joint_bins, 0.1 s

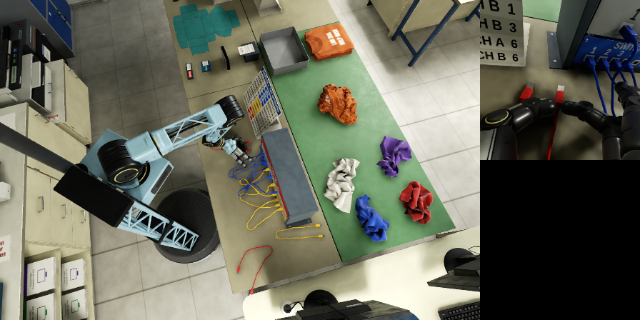R joints 31 94 19 103 37 -78 71, 587 -259 22, 36 -71 -60, -81 -56 18, 5, tips 0 -17 160, 30 98 175, 0 11 160, -30 110 169. Torso joints 853. Camera -26 -639 1659, 30 22 -93, 48 -88 -5

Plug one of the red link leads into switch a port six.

128 125 129 133 129 126 129 0 128 128 128 128 128 128 128 128 128 128 128 128 128
